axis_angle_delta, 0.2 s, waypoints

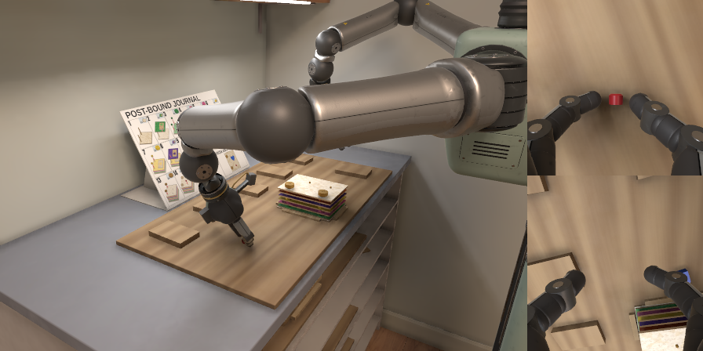R 537 -214 992, 0 0 -100, -99 13 0, 52, tips 0 -36 145, 23 103 129, 0 34 147, -23 103 129. L 507 262 894, -14 -45 -88, -90 43 -8, 25, tips 0 22 145, 23 -98 133, 0 -20 147, -23 -103 129. Base. Camera 49 948 1373, 47 -80 -37, -86 -51 1

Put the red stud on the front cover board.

right position: 0.0 0.0 0.0; gripper: 5.2; thumb: 0.0 0.0 0.0; index: 0.0 0.0 0.0; middle: 0.0 0.0 0.0; ring: 0.0 0.0 0.0
left position: -0.1 -0.2 0.0; rotation: 0.93 -0.34 0.11 9.1; gripper: 2.4; thumb: 0.0 0.0 0.0; index: 0.0 -0.5 -0.5; middle: 0.0 0.0 0.0; ring: 0.0 0.1 0.1
base: 0.0 0.0 0.0
